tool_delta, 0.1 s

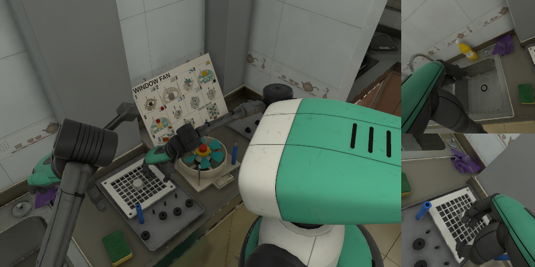R -132 777 618, 0 100 -1, -95 0 32, 33, tips 15 23 124, 24 70 126, 7 71 126, -10 40 66, -21 39 59. L -229 472 339, 0 100 0, 87 0 -49, 96, tips 15 12 123, 21 -106 124, 4 -106 125, -13 -107 122, -28 -104 102. Base. Camera 1719, 0 69 73, 100 -1 0

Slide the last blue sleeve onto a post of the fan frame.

R549524512500501503500t500500500i500500500m500500500r500501499l500500500 L500500500500500500500 B500500500
